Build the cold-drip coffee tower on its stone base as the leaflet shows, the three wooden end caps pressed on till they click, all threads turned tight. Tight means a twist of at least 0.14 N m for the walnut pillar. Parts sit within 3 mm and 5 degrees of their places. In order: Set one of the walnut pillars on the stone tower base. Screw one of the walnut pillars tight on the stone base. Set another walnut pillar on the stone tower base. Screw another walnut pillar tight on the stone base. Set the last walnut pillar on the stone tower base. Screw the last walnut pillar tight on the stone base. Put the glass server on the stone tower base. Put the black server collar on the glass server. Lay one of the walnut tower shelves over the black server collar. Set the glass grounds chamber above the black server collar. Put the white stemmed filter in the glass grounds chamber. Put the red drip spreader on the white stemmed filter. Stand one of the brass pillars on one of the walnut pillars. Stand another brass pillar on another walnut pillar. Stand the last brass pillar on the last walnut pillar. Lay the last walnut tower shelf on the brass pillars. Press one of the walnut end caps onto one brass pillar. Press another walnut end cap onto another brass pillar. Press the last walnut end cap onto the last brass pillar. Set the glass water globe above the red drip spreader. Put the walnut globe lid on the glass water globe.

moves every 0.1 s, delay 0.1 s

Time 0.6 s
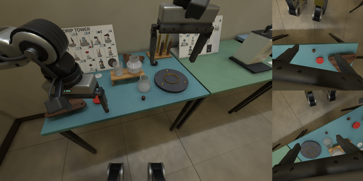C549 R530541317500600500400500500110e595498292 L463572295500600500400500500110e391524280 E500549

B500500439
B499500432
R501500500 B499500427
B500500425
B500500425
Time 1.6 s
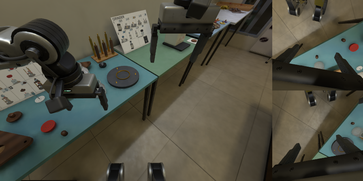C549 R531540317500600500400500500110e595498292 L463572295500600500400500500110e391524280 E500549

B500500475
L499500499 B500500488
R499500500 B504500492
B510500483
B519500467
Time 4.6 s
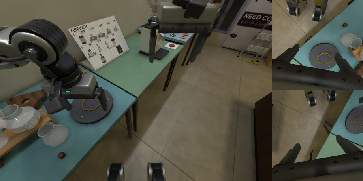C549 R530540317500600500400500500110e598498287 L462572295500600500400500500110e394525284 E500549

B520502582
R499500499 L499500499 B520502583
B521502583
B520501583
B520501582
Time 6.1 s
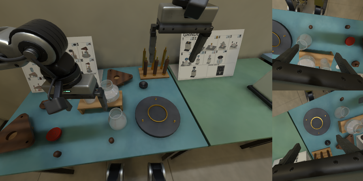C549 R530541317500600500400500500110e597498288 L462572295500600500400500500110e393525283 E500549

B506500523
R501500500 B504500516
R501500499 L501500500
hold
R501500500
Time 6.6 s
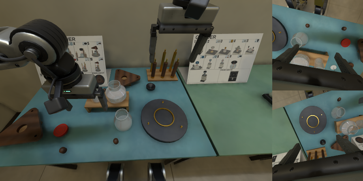C549 R530541317500600500400500500110e596498290 L463573295500600500400500500110e392525282 E500549

hold
hold
E500499
E501493
E502488
E502489
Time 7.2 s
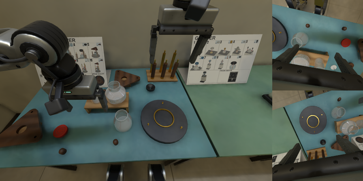C548 R530541317500600500400500500110e596499290 L463573295500600500400500500110e392525282 E500548

hold
hold
hold
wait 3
R500501507502500500460
R500503517503501500460
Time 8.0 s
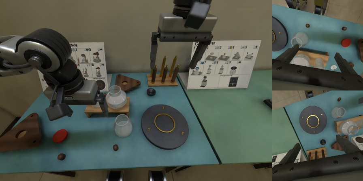C546 R531542316500600500400500501110e596499289 L463573295500600500400500500110e392525282 E500546

R500510534503501500460
R500518548503500500480
R500523557503500500500
R501526561503500500500e477512516
R501527563505501500500
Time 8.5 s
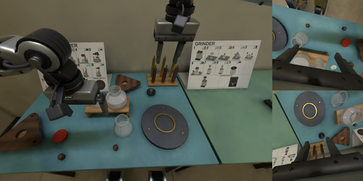C546 R531548336500600505400500502050e591504294 L463573295500600500400500500110e392525282 E500546

R502528563507501500500
R503530563510501500500
R504531563513502499500
R504532562516503499500
R503533557516502499500
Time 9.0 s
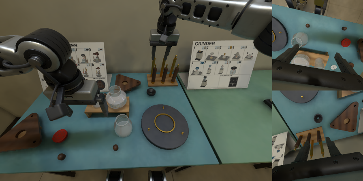C546 R532564370501598518400500504050e576513302 L463573295500600500400500500110e392525282 E500546

R503531542513502499500
R502526526509501500500
R501515513506501500500
hold
R499500501501500500500
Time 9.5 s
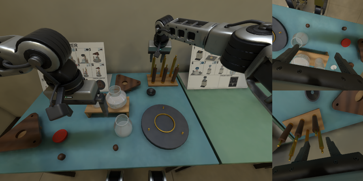C546 R534578389503593537400500507050e567523305 L463573295500600500400500500110e392525282 E500546

hold
R500500500
hold
R501503499
R501507499
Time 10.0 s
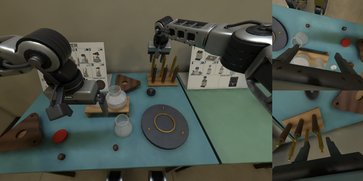C546 R534578389503593537400500507050e567523305 L463573295500600500400500500110e392525282 E500546

R501513499
R500519500
R500527500
R500532500
R500531500
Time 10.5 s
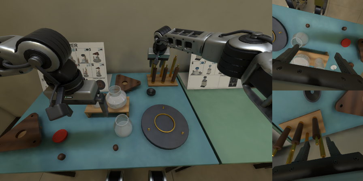C546 R534588389503593537400500507050e567527306 L463573295500600500400500500110e392525282 E500546

R500526500
R500515500
hold
hold
R499500500500500500460
R500500500500500500460
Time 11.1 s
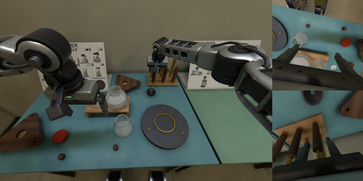C546 R534597389503593537400500507050e566533306 L463573295500600500400500500110e392525282 E500546

R500500499500500500460
R500500500500500500490
R500500500500500500490
R500500500500500500490
hold
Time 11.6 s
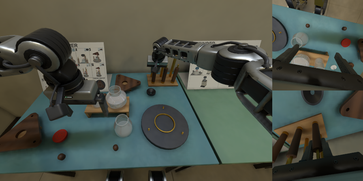C546 R534597389503593538400500507024e566533305 L463573295500600500400500500110e392525282 E500546

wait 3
R500491500
R500481498500499500500
R501475489500495500500
R502476477500490500500
R503479464500490500500
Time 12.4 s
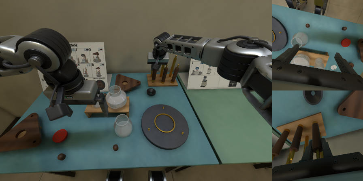C546 R534591387502593538400500504024e570529305 L463573295500600500400500500110e392525282 E500546

R503481454499493500500
R504484446499492500500
R505486442499489500500e543482478
R506492439499482500500
R506499438499474500500
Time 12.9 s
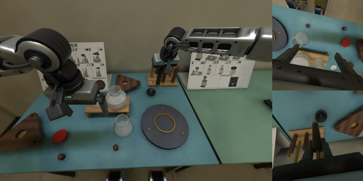C546 R536581362495592538401500486024e594519296 L463573295500600500400500500110e392526282 E500546

R507508441499468500500
R506514446499466500500
R504519461499473501500
R502521480499485501500
R500517493499494500500
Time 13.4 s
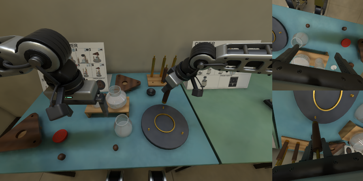C546 R539585334477592530421500439024e613521282 L463574295500600500400500500110e392526282 E500546

hold
hold
hold
R500502500
R500504501
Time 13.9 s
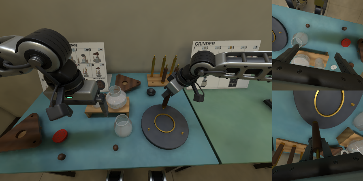C546 R539590332475593528424500434024e614523281 L463574295500600500400500500110e392526282 E500546

R500505501
R500506500
R500508500
R500509500
R500506499
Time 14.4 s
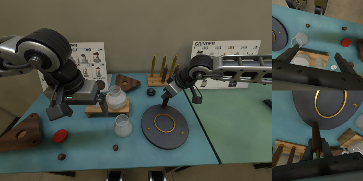C546 R539593332475593528424500435024e613525282 L463574295500600500400500500110e392526282 E500546

hold
hold
R501502499500500500514
hold
R500501500
hold
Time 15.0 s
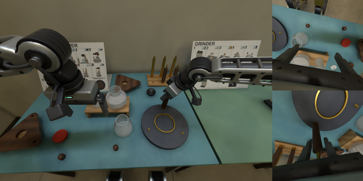C546 R539594332475593529424500434038e613526282 L463574295500600500400500500110e392526282 E500546

R501500499495498495500
R503501497487495488500e481488518
R503500496483493484500
R504500495483493482500
R503499496487494486462
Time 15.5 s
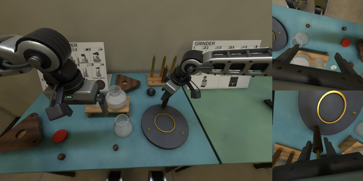C546 R540594331488598513429500430038e607522288 L463573295500600500400500500110e392525282 E500546

R501499498493497493500
hold
hold
hold
hold
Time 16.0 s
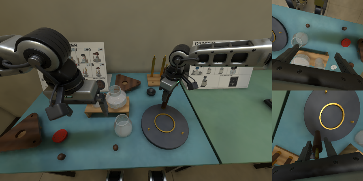C546 R541594330500600500432500426038e600520293 L463573295500600500400500500110e392525282 E500546

hold
hold
R500500500500510500500
R500500500500527500500
R500500500500542500500
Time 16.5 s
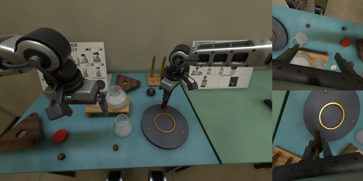C546 R541594330500600500428500430024e600520293 L463573295500600500400500500110e392525282 E500546

R500500500500551500500e500498500
R500500500501555500500
R500500500501557500500e499496500
R500500500500557500500
R499500500500557500500
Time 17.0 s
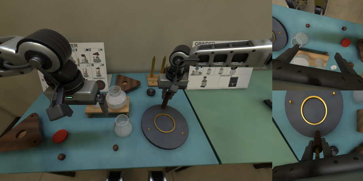C546 R541594330500600500401500515024e600519293 L463574295500600500400500500110e392526282 E500546

R499500500500557500500
R499500500500557500500e499495500
R499500500500557500500
R498500500500557500500
R498500500500557500500
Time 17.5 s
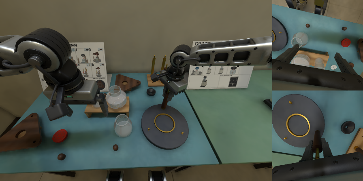C546 R541594330500600500465500594024e599518293 L463573295500600500400500500110e392525282 E500546

R498500501500557500500e497495501
R498500501500558500500
R498500501500558500500
R498500501500557500500
R498500502500557500500
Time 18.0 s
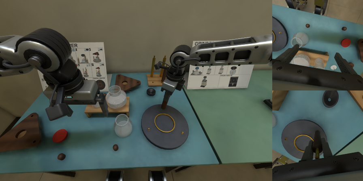C546 R541594329500600500566500575024e599516293 L463573295500600500400500500110e392525282 E500546

R499500502500557500500e495494502
R499500502500557500500
R499500502500557500500
R499500502500557500500
R500500502500558500500
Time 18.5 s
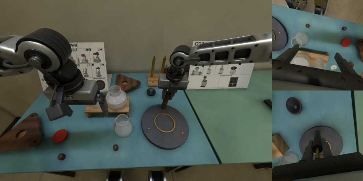C546 R541594329500600500598500479024e598515293 L463573295500600500400500500110e392525282 E500546

R500500502500558500500
R500500502500557500500e497496501
R500500502500557500500
R500500501500554500500
R501500501500549500500e497494500
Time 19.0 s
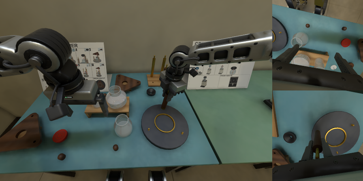C546 R541595330500600500529500404024e597513294 L463573295500600500400500500110e392526282 E500546

R501500501500535500500
R501500501500517500500
hold
hold
R501500500500499500510
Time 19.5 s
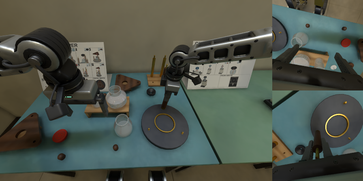C546 R541594330500600500478500403024e596511294 L463573295500600500400500500110e392525282 E500546

hold
R500500500
hold
R500500500500497500500
R500500500500482500500
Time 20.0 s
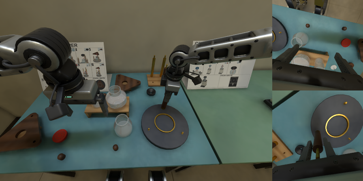C546 R541594330500600500478500402034e596511293 L463573295500600500400500500110e392525282 E500546

R500500500500465500500
R500500500500453500500
R500501500500447500500
R500501500500444500500e502504500
R500500500500443500500
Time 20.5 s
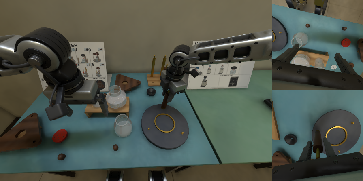C546 R541594330500600500542500409034e597513293 L463573295500600500400500500110e392525282 E500546

R500500500500443500500
R500500500500443500500e501503500
R500500500500443500500
R500500500500442500500
R500500500500442500500
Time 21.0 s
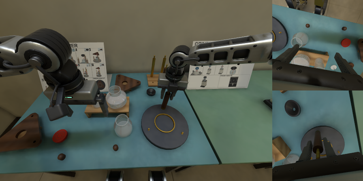C546 R541595330500600500600500493034e598515293 L463574295500600500400500500110e392526282 E500546

R500500500500443500500e500501500
R500500500500443500500
R500500500500443500500
R500500500500443500500
R500500500500443500500e500500500
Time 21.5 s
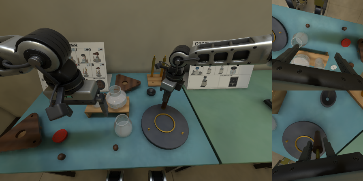C546 R541595330500600500554500584034e599517293 L463573295500600500400500500110e392525282 E500546

R500500500500443500500
R500500500500443500500
R500500500499443500500
R500500500499443500500
R500500500500443500500e500500500
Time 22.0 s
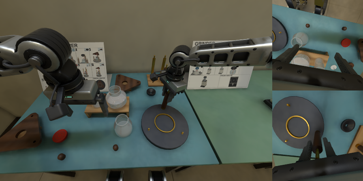C546 R541595330500600500452500588034e599519293 L463573295500600500400500500110e392525282 E500546

R500500500500443500500
R500500500500443500500
R500500500500443500500
R500500500500443500500
R500500500500444500500e500500500
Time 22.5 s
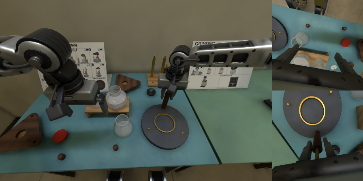C546 R541595330500600500400500501034e600520293 L463573295500600500400500500110e392526282 E500546

R500500500500449500500
R500500500500457500466
R500501500500474500500
hold
hold
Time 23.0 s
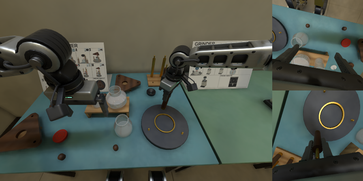C546 R541595330500600500431500428024e600521293 L463574295500600500400500500110e392526282 E500546

R500500500500503500500
R500500500500518500500
R500500500500535500500
R500500500500547500500e499495500
R500500500500554500500
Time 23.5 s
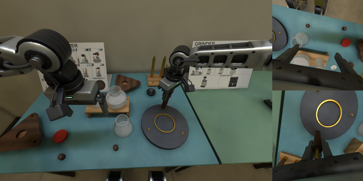C546 R541595330500600500415500447024e600521293 L463574295500600500400500500110e392526282 E500546

R500500500500557500500
R500500500500557500500
R499500500500557500500
R499500500500557500500e499496500
R499500500500557500500
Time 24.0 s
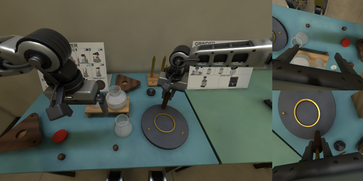C546 R541595330500600500411500546024e600520293 L463573295500600500400500500110e392526282 E500546

R499500500500557500500
R499500500500557500500
R499500500500557500500e498497501
R499500501500557500500
R499500501500557500500
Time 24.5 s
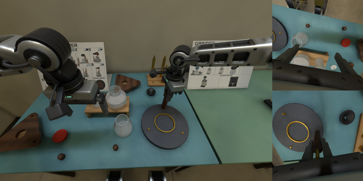C546 R541595330500600500497500600024e599518293 L463573295500600500400500500110e392525282 E500546

R499500501500557500500e497495501
R499500501500557500500
R499500501500557500500
R499500501500557500500
R499500501500557500500
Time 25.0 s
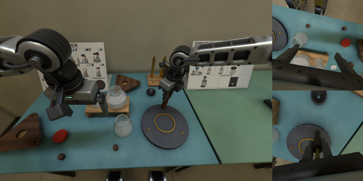C546 R541595330500600500586500551024e599517293 L463573295500600500400500500110e392526282 E500546

R499500502500558500500e496493501
R499500502500558500500
R500500502500557500500
R500500501500557500500
R500500501500557500500
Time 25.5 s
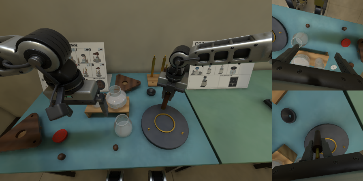C546 R541595330500600500586500449024e598514293 L463573295500600500400500500110e392525282 E500546

R500500501500557500500
R500500501500556500500e496494501
R500500501500552500500
R500500501500543500500
R500500501500526500500
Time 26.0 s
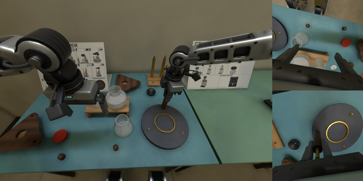C546 R541595330500600500501500400024e597512294 L463573295500600500400500500110e392525282 E500546

hold
hold
hold
R500500501500499500510
hold
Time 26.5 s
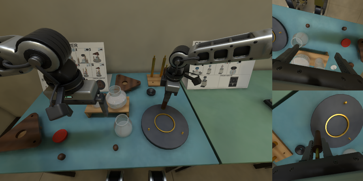C546 R541595330500600500478500403024e597512294 L463573295500600500400500500110e392525282 E500546

hold
hold
R500500499500491500500
R500500499500474500500
R500501500500458500500
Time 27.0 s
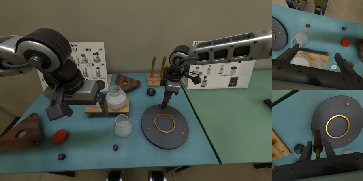C546 R541595330500600500488500401034e597512294 L463573295500600500400500500110e392525282 E500546

R500501500500448500500
R500500500500444500500e501502500
R500500500500443500500
R500500500500443500500
R501500500500443500500
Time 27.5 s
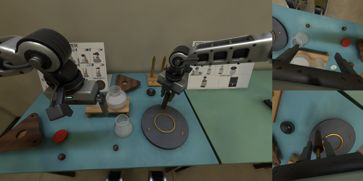C546 R541595330500600500576500435034e597514294 L463574295500600500400500500110e392526282 E500546

R500500500500443500500
R500500500500443500500e500501500
R500500500500443500500
R500500500500443500500
R500500500500443500500
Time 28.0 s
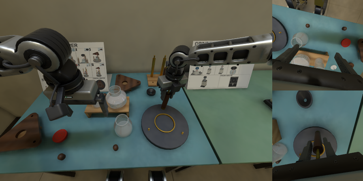C546 R541595330500600500593500535034e598516293 L463573295500600500400500500110e392525282 E500546

R500500500500443500500
R500500500500443500500e500500500
R500500500500443500500
R500500500500443500500
R500500500500443500500
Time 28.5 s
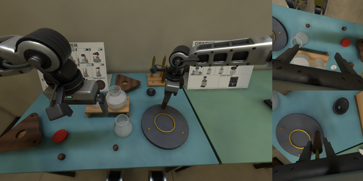C546 R541595330500600500514500599034e599517293 L463573295500600500400500500110e392525282 E500546

R500500500499443500500
R500500500499443500500e500500500
R500500500500443500500
R500500500500443500500
R500500500500443500500
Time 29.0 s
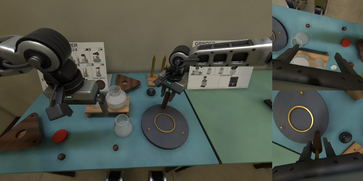C546 R541595330500600500420500561034e599519293 L463573295500600500400500500110e392525282 E500546

R500500500500443500500e502501499
R500500500500443500500
R500500500500443500500
R500500500499446500500
R500500500500452500500e500500500
